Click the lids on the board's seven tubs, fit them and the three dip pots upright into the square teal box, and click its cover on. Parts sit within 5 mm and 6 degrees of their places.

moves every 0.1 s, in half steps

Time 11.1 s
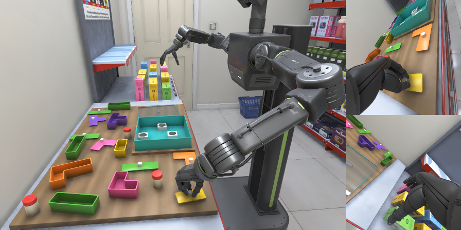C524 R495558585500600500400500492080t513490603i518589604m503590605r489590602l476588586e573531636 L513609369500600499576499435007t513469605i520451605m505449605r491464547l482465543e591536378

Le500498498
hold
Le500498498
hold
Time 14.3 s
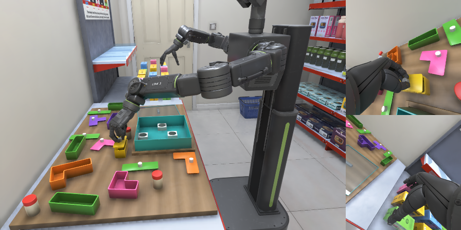C524 R495558585500600500400500492080t513490603i518589604m503590605r489590602l476588586e574530636 L449598430500600500577500564007t512469605i520451605m504449605r491464547l482465543e532538407

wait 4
L504500497
hold
hold
hold
L504502499
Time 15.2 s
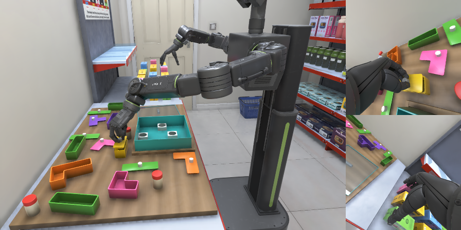C524 R495558585500600500400500492080t513490603i518589604m503590605r489590602l476588586e574530636 L449599430500600500577500564007t512469605i520451605m504449605r491464547l482465543e532538407

L504504499500498500500
L504506499
L502508500
L502508500
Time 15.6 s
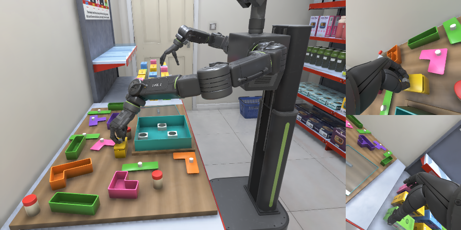C524 R495558585500600500400500492080t513490603i518589604m503590605r489590602l476588586e574530636 L450600430500600500576500565007t512469605i520451605m504449605r491464547l482465543e532539407

L502510500
L502510500
L502512500
L502514500
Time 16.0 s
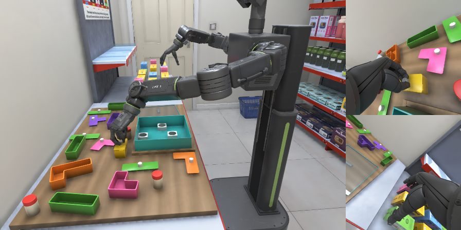C524 R495558585500600500400500492080t513490603i518589604m503590605r489590602l476588586e574530636 L450601430500600500576500565007t512469605i520451605m504449605r491464547l482465543e532540408

L504516499
L504520497
L502522498
L502522498
